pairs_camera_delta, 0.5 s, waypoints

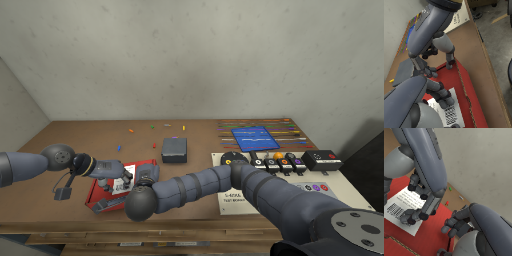R -169 202 552, -7 57 82, -23 -81 54, 25, tips 15 28 124, 24 68 125, 6 68 125, -10 40 66, -22 39 59. L -271 218 539, -7 78 63, -92 19 -35, 31, tips 15 -22 124, 23 -68 124, 6 -69 124, -10 -41 66, -21 -39 60. Base. Head -22 40. Camera 1429, 0 -77 -64

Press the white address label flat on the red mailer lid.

R: position x=+0 y=+4 z=+5 rotation rx=+0.1 ry=+0.2 rz=-0.3 grip=+10 thumb thumb_x=+2 thumb_y=-10 thumb_z=+2 index index_x=+0 index_y=+0 index_z=+0 middle middle_x=+0 middle_y=+0 middle_z=+0 ring ring_x=+0 ring_y=+0 ring_z=+0 little little_x=+0 little_y=+0 little_z=+0 | L: position x=+7 y=-10 z=+23 rotation rx=+0.3 ry=+2.0 rz=-2.0 grip=+8 thumb thumb_x=+0 thumb_y=+0 thumb_z=+1 index index_x=+1 index_y=-10 index_z=+2 middle middle_x=+0 middle_y=-6 middle_z=+3 ring ring_x=+0 ring_y=+0 ring_z=-1 little little_x=+0 little_y=+0 little_z=+0 | base forward=+0 left=+0 turn_left=+0.0
